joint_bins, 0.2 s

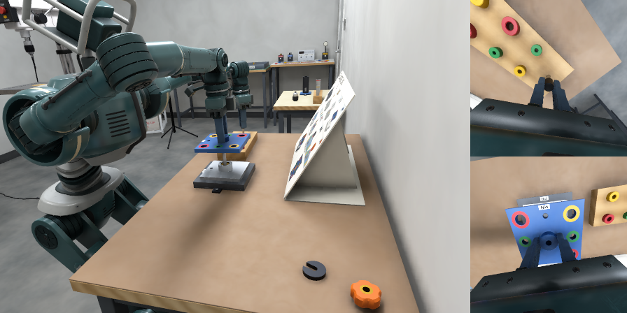R joints 116 9 -99 95 -66 83 -103, 390 40 132, 3 2 -100, -10 99 1, 33. L joints 127 82 -120 118 -83 93 -115, 364 375 73, 1 0 -100, -50 87 -1, 17. Torso joints 276. Base. Camera 658 -741 395, -27 89 -37, 96 26 -7

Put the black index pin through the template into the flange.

126 128 127 129 126 126 129 0 128 128 128 128 128 128 128 1 128 128 128 128
